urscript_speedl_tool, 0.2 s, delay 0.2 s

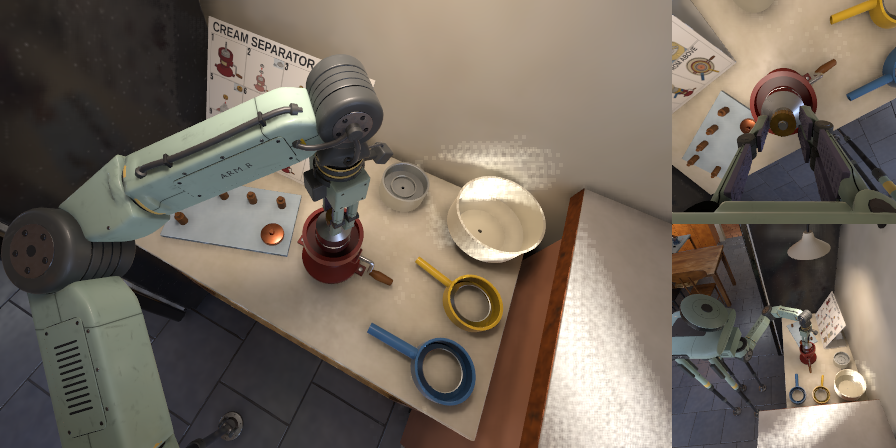R 19 472 251, 1 100 0, 48 0 -88, 38. Base. Camera 690, 4 90 44, 100 -4 0

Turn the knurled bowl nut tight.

speedl(in_tool([0.000, 0.000, 0.000, 0.00, -0.01, -1.66]), a=5)
rq_move(174)
set_base([0.000, 0.000, 0.00])
